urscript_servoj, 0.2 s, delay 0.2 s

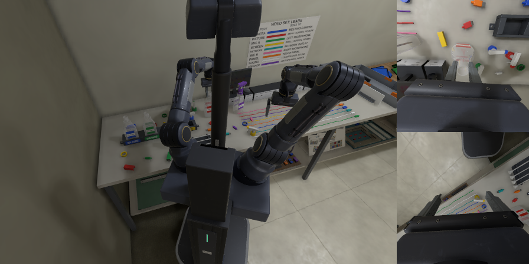R joints -3 -1 1 118 -22 66 13, 332 -252 318, 0 0 -100, 0 100 0, 110. L joints -8 62 -7 49 -14 71 36, 647 169 190, 0 0 -100, -44 90 0, 26. Torso joints 578. Base. Camera -536 -69 970, 70 20 -69, 24 -97 -3
servoj([-0.0473, -0.0203, 0.0207, 2.0592, -0.3838, 1.1554, 0.2339]) # right
rq_move(0) # right
servoj([-0.1408, 1.0794, -0.1292, 0.8627, -0.2479, 1.2425, 0.6238]) # left
rq_move(195) # left
set_torso([0.578])
set_base([0.000, 0.000, 0.0000])

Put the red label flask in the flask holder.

servoj([-0.1484, 0.8827, -0.1398, 1.0081, -0.2510, 1.2876, 0.6021]) # left
rq_move(218) # left
set_base([0.000, 0.000, 0.0001])
